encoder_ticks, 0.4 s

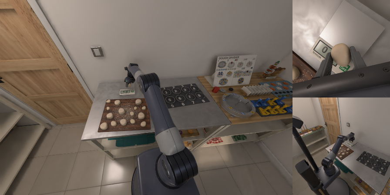R joints -10 70 31 15 61 -42, 764 182 85, 26 28 -92, 74 -68 0, 43. Torso joints 543. Base. Head -10 48. Camera 20 140 707, 66 -12 -74, -18 -98 0
1930,2848,2403,2223,2744,1565,43,543,0,0,2048,1933,2595

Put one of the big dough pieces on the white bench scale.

1941,2946,2230,2224,2818,1557,41,543,0,0,2048,1934,2595
